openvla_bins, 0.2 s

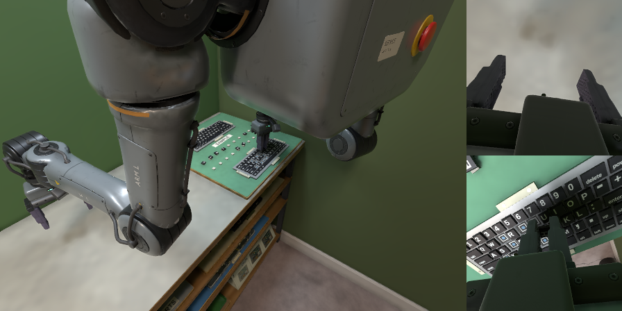R 123 -41 1002, 0 81 59, 83 -33 46, 15. L -453 157 641, 0 81 58, 76 -38 53, 94. Base. Camera 606, 0 -81 -58

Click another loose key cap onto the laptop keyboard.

135 135 123 128 155 148 21 128 128 128 128 128 128 255 128 128 128
